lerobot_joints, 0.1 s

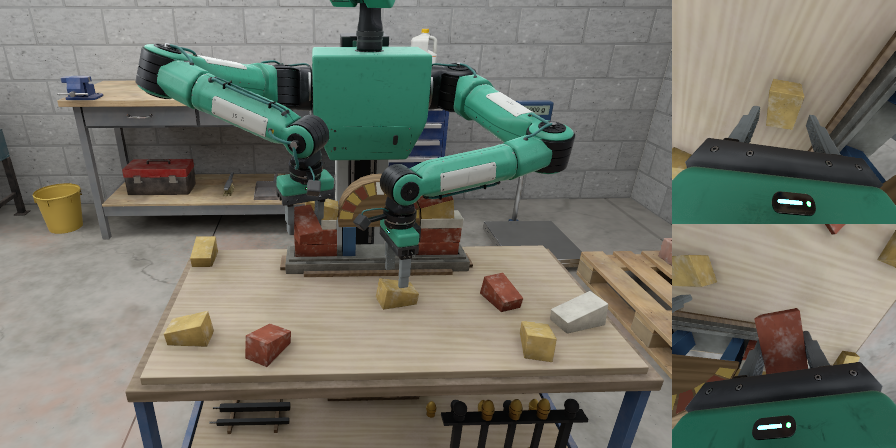R joints 109 38 -114 106 106 -80 42, 538 -184 193, -12 -5 -99, 36 -93 0, 52. L joints 81 20 -93 93 -100 85 -4, 576 19 92, 1 1 -100, -98 -22 -1, 70. Torso joints 644. Base. Camera 1513 -155 661, -90 4 -43, 4 100 0
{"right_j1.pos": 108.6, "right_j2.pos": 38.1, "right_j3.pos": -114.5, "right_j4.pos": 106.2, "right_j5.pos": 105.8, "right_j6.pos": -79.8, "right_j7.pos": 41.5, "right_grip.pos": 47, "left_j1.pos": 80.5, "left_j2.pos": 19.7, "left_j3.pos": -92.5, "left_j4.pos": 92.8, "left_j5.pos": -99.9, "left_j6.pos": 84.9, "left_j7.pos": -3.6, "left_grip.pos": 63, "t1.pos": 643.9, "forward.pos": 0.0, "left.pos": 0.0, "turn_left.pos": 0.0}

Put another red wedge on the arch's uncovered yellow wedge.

{"right_j1.pos": 110.1, "right_j2.pos": 35.0, "right_j3.pos": -111.7, "right_j4.pos": 105.4, "right_j5.pos": 107.5, "right_j6.pos": -86.0, "right_j7.pos": 22.8, "right_grip.pos": 38, "left_j1.pos": 80.5, "left_j2.pos": 19.7, "left_j3.pos": -92.6, "left_j4.pos": 92.8, "left_j5.pos": -99.9, "left_j6.pos": 84.8, "left_j7.pos": -3.6, "left_grip.pos": 63, "t1.pos": 644.8, "forward.pos": 0.0, "left.pos": 0.0, "turn_left.pos": 0.0}
